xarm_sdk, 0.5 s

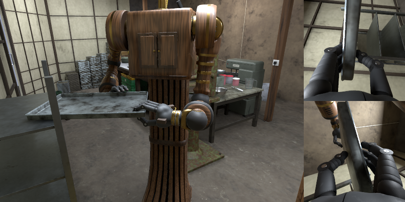R 229 -160 1132, 58 74 35, -21 -27 94, 32, tips 0 -26 145, 23 24 147, 0 24 147, -23 24 146. L 409 -20 1126, -7 -100 2, 0 -2 -100, 0, tips 0 8 144, 23 -7 146, 0 -7 146, -23 -7 145. Camera 1093 246 1426, -91 -27 -33, -28 96 -3
right.set_servo_cartesian([229.1, -159.8, 1132.4, 69.8, 0.1, 142.2])
right.set_gripper_position(213)
right.move_thumb(0.0, -25.7, 144.7)
right.move_index(23.0, 23.6, 146.7)
right.move_middle(0.0, 23.6, 146.6)
right.move_ring(-23.0, 24.2, 146.5)
left.set_servo_cartesian([409.0, -20.5, 1125.8, -89.0, 0.2, 175.8])
left.set_gripper_position(0)
left.move_thumb(0.0, 8.2, 144.1)
left.move_index(23.0, -6.9, 145.5)
left.move_middle(0.0, -7.3, 145.7)
left.move_ring(-23.0, -7.5, 145.3)

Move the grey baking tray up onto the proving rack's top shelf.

right.set_servo_cartesian([224.9, -152.4, 1124.1, 69.8, 0.1, 141.2])
right.set_gripper_position(144)
right.move_thumb(0.0, -20.7, 144.7)
right.move_index(23.0, 18.6, 146.7)
right.move_middle(0.0, 18.6, 146.6)
right.move_ring(-23.0, 19.2, 146.5)
left.set_servo_cartesian([408.9, -20.3, 1126.2, -89.1, 0.2, 175.9])
left.move_thumb(0.0, -20.1, 126.8)
left.move_index(23.0, 5.9, 139.6)
left.move_middle(0.0, 7.0, 139.1)
left.move_ring(-23.0, 10.8, 135.6)
